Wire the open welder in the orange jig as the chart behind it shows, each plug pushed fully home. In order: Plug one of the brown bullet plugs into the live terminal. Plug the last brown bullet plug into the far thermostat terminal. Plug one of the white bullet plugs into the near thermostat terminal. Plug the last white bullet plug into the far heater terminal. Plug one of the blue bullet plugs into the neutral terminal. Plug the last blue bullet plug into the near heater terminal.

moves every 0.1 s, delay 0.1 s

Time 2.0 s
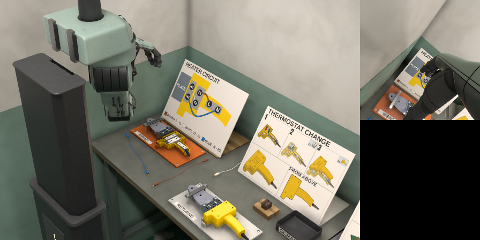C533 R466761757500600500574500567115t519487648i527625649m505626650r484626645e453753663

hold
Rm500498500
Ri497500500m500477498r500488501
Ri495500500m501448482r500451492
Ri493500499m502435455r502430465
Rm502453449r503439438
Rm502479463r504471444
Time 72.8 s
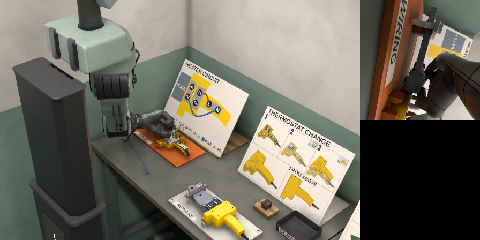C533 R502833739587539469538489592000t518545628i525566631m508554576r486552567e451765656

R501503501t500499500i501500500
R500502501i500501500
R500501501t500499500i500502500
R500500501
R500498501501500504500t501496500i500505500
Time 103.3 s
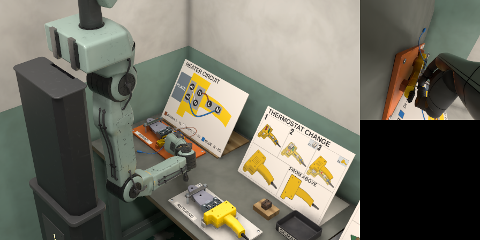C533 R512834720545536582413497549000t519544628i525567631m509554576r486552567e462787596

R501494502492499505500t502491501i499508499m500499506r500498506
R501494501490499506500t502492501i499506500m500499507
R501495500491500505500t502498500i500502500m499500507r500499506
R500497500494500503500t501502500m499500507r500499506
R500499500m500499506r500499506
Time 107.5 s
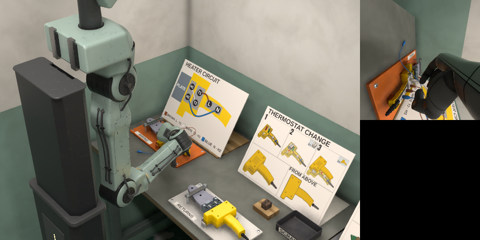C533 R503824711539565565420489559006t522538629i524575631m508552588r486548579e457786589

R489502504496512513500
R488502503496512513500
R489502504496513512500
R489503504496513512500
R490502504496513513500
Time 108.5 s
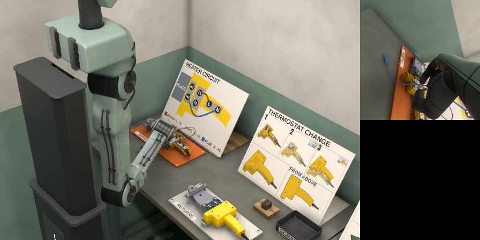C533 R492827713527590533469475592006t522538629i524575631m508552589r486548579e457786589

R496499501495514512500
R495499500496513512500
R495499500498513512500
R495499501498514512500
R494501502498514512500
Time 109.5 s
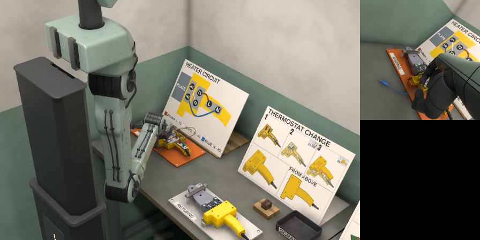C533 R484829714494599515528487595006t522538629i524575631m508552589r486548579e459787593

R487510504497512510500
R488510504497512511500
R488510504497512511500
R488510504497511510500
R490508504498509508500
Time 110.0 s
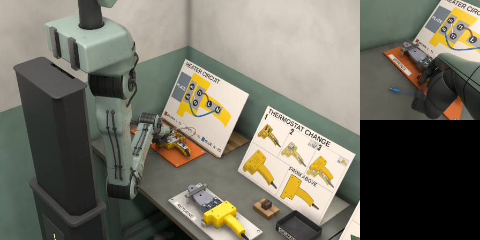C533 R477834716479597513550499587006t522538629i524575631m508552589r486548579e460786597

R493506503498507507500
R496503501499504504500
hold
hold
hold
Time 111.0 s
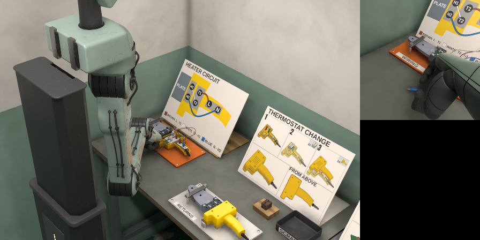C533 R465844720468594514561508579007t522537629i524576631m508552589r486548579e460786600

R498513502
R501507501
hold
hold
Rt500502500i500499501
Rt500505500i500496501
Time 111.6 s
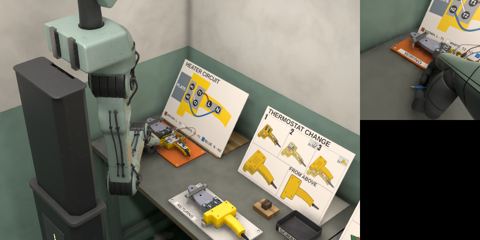C533 R464848721468593515561508579007t522537629i524575630m508552589r486548579e460786601

hold
Ri500495500
Rt500502500i501495500
Rt500502500i501495500
Rt500503500i500495500
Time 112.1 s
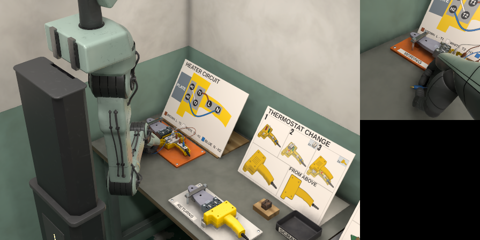C533 R464848721468593515561508579000t522542629i524569630m508552589r486548579e460786601

Rt500499500i499500500
Rt500502498i500498499m500500499r500500499
Rt501505496i501496497m500500496r500500496
Rt501508496i501494497
Rt501507497m500500496r500500496
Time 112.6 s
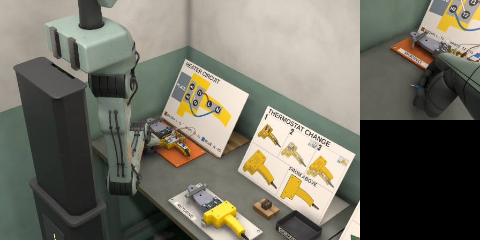C533 R464849721468594515561508579000t522543628i525566630m508552588r486548578e460786601

Rt500504499i501496499m500500496r500500497
Rt500502499i501497499m500500496r500500497
Rm500500496r500501497
Rt500503499m500500496r500501497
R500498500t500506497i500494497r500501497
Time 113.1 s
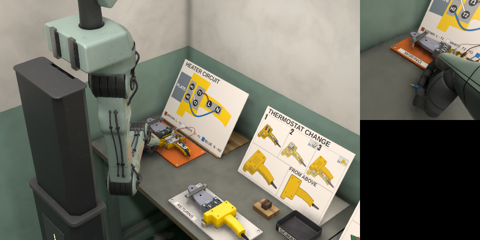C533 R464849721468594515561508579000t523544628i525566630m508553581r486549572e460786600

R499496500t501507497i501494497m500501497r500501497
R499494500t500507497i501493497
R500493499m500501498r500501498
Rt500507497r500502499
Ri501493496
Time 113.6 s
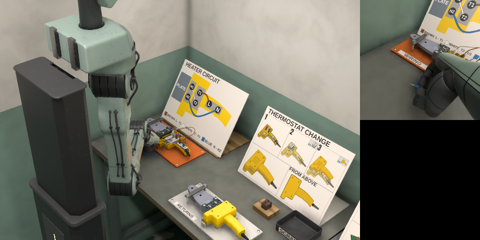C533 R464846721468594515561508579000t523544628i525566631m508554577r486550569e460786600

R500500500m500500499r500501499
hold
R500498501499499499500
R500491501498498496500
R501484501496498493500
R503484503494497489500
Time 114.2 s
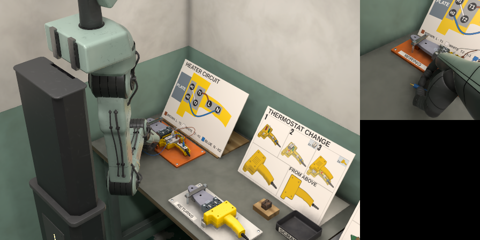C533 R464844721470595513560508579000t523544628i525566631m508554576r486552567e460786601

R506488504493496485500t501509496i502491495
R507490505492496483500t501511495i502489494
R508490505492495483500t501510495i502490494
R509490505492495484500i502489493
R510490505492496484500t500507497i502492496
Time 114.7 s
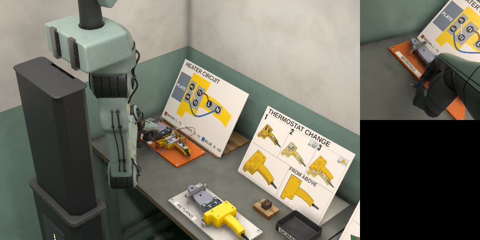C533 R469838722497600500556502583000t523545628i525566631m508554576r486552567e459785609

R511490505492496483500
R512491505492496483500t500508496i502492495
R513491506492496483500t500507497
R514491506492496483500
R514491506492496483500
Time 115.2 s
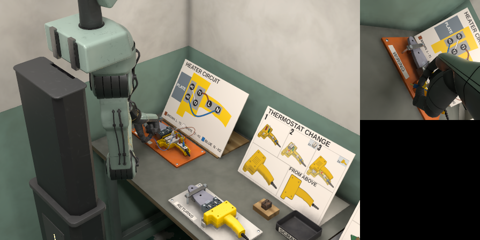C533 R476833724525596487550499586000t523544629i526566631m508554576r486552567e457783619

R514491507493496483500
R517492508493495483500
R520494510493495483500
R526496513493496483500t500508496i501492495
R529498515494497484500t500510495i501490493
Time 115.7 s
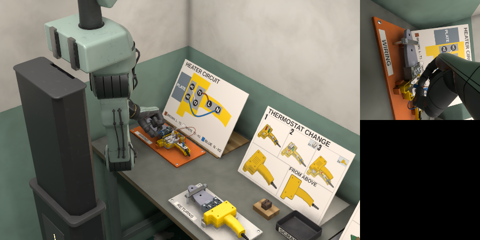C533 R486827728555580478542496591000t523544629i525566631m508554576r486552567e455781627

R523505512495497487500t500508496i501492494
R514511507497497490500t501510496i502490494
R506508502t501511495i502488493
Rt502513493i503487491
R500500500500500500500t502512494i503487492
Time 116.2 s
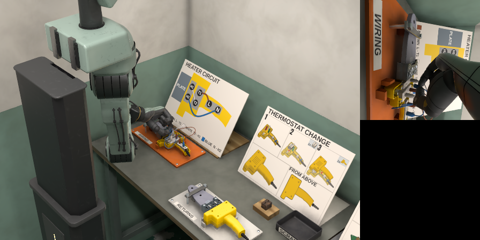C533 R498829734574562474536496593000t522545629i525566631m508554576r486552567e455778634

Rt501507496i502491494m500501499
Rt501507497i502492495
R499500500500500499500
R498501500499500494500t500507497
R498502500497501489500
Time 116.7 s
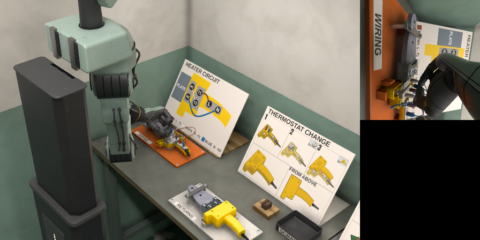C533 R498829734575561474536496593000t523545629i525566631m508555575r486552567e455778635

R497503501495501487500
R496504501495501486500t500508496i501490494m500499501
R496504501496501486500t501510495i502489493
R497503501496500488500t501512494i502487492
R498502500497500493500t502514493i503486491
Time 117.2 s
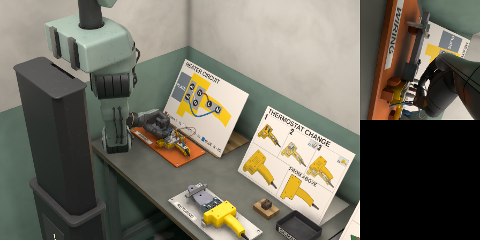C533 R497829734586542469536494593000t522545629i525566631m508554575r486552567e451773644

R500503500t501513493i499487491
R500503499500500500500t502514492
R498501499t503512494i500488492
R498501499t503510495i500490493
R498502499t503512494i498488492
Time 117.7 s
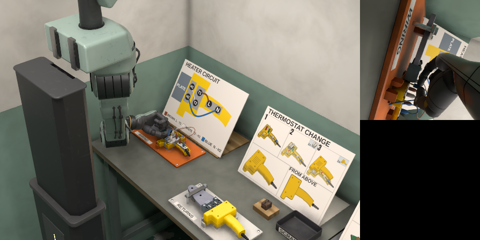C533 R496830734589533468536493593000t521545628i527565631m508554576r486552567e449770648

R500504499t504514493i497488492
R502502501t504512494i499488492
R502505500t504514493i497488492
R501503501t505512494i499488492
R500504500t505513493i498487491
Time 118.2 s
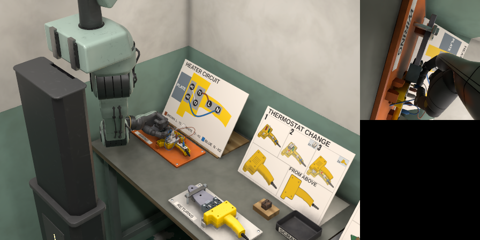C533 R496830734589533468536493593000t520545628i530564630m508554576r486552567e449770648

Rt506515492i499485489
Rt506516491i499485489
hold
Ri502485489
R500500499t508516492
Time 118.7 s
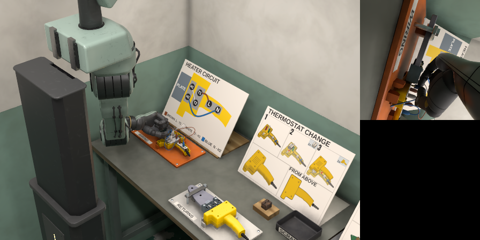C533 R496831734589533468536493593000t519546628i526565631m508554576r486552567e449770649

R500498500
R501496500
R501495500t508514493i503487491
Rt507510496i502491494m500501499
Rt505506498i501494496
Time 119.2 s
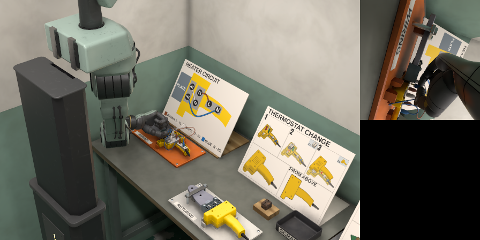C533 R496830734589533468536493593000t520545628i525565631m508554576r486552567e450771647

hold
hold
hold
hold
R500495500501501503500
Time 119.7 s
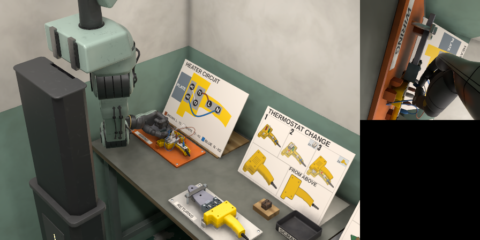C533 R496829734589533468536493593000t524544629i525565631m508555575r486552567e450771647

R500491500502501506500
R500490499503500508500
R500490499503500509500t502509496i502492495m500499501
R500493498504501512500t502511494i502490493
R499496497506502515500t502513493i502489492
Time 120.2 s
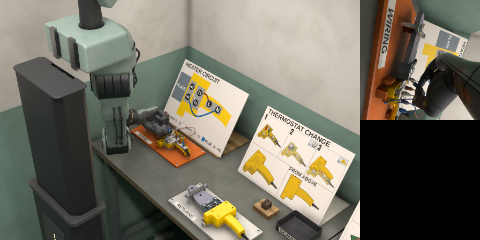C533 R496826734585542469537494593000t524544629i525565631m508555575r486552567e452774641

R498497497507502516500t502514492i503487491
R498498497507502516500t502516491i503486490
R498498496507502517500i504485490
R499498496507502517500
R497500495507502517500
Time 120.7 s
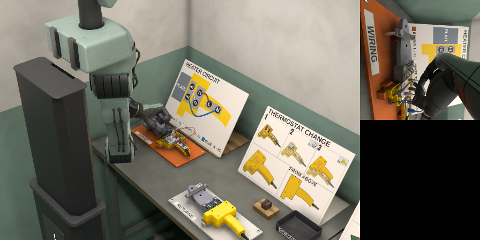C533 R494825732568568473542495591000t524545629i525565630m508554576r486552567e455778633

R495501493507502517500
R493502491507502517500
R492503490507502517500
R490504489507502517500
R489505489507502517500t502515492i503486491
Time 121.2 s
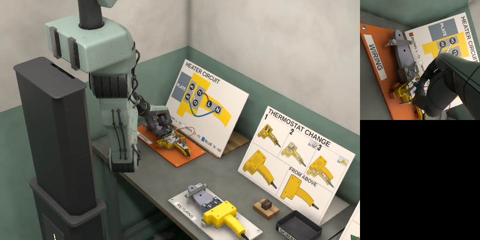C533 R490827729538591483546497589000t524545629i525565630m508554576r486552567e459782624

R488506489507502518500t502512494i503488493
R488506488507502518500t502514493i503487491
R487507487507502517500t502515492i503485490
R485509486507501517500t502516491
R482511485507502517500t502515492i503486490
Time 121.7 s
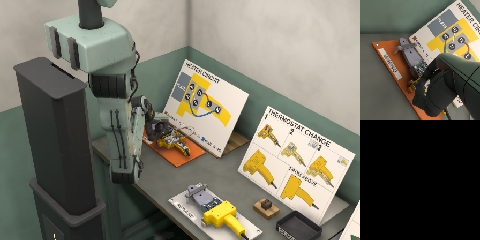C533 R482831723506600496550501587000t524545629i525565630m508554576r486552567e461785612

R480512484507502518500t502516491i503484489
R479514483507502518500
R478516483507502517500
R482520486506501514500
R488524490505501512500
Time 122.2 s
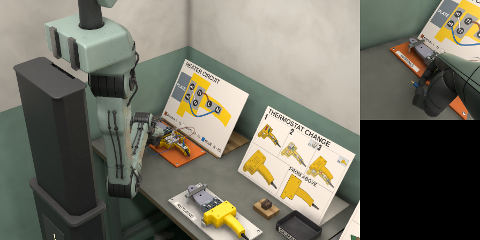C533 R470837715476597508551506586000t524545629i525565630m508554576r486552567e460786596

R494524495504501509500
R498521498503501506500
R500512500
R501504500t502514492i503486490
Rt501510495i502490493m500501499
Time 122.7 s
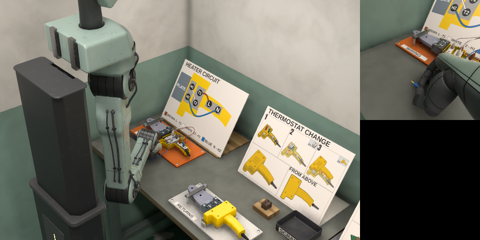C533 R465848712460590515551509585000t524545629i525565630m508554576r486552567e459787591

Rt500507497i501493495
hold
Rt500505498i501494497
Rt501502499i501498499
Rt501500500i500499500
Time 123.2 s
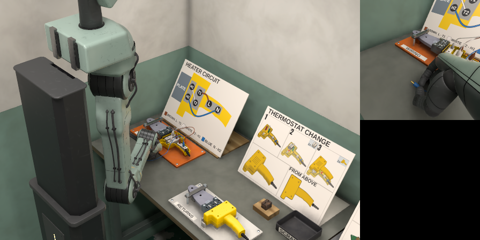C533 R465848712460590515552508585000t523545629i525566630m508555575r486552567e459787591

Rt501499500i500501500
Rt500499500
Rt500499500i500502500
Rt500497500i499503500
Rt500493500i499509500m500499504r500498504
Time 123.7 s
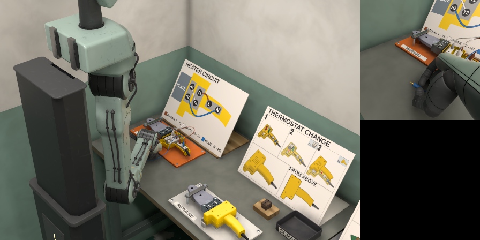C533 R465848712460590515552508585000t523543629i525567631m508555575r486552567e459787591

Rt500495500i499510500m500497509r500497507
Rt499498500i499509500m500498510r500497509
Rm500499509r500498507
Rm499500506r500500505
Rr500500503
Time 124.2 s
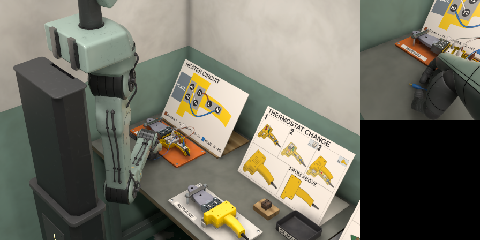C533 R465848712460590515552508585007t523538629i524577630m508552584r486549575e459787591

Ri499501501r500500502
Ri499500501m500501501
hold
Ri500499501
Ri500499501
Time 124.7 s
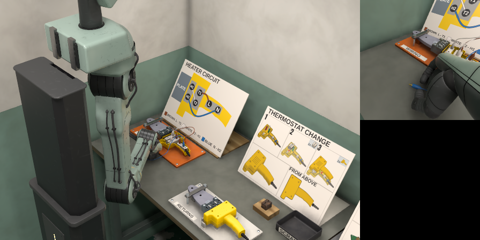C533 R465848712460590516552508585007t522538629i523577630m508552589r486548579e459787591

Ri500498501
hold
Ri500498501
hold
hold
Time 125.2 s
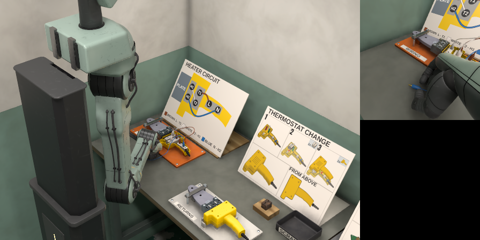C533 R465848712460590516552508585007t522538629i524575631m508553589r486548579e459787591

Ri500499500
hold
hold
hold
hold
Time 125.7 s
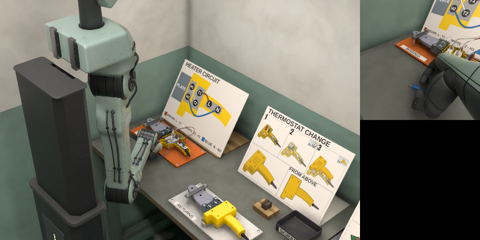C533 R465848712460590516552508585006t522538629i524575631m508553589r486548579e459787591

Ri500499499
hold
hold
hold
hold
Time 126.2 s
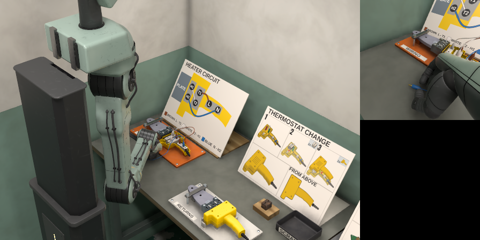C533 R465848712460590516552508585006t522538629i524574630m508553589r486548579e459787591

hold
hold
hold
hold
hold
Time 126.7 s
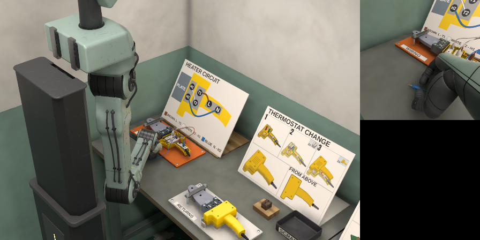C533 R465848712460590515552508585006t522538629i524574630m508553589r486548579e459787591

Ri499501501
hold
R498501500500501500500t500499500
R495502501i499502501
R494502501500501500500
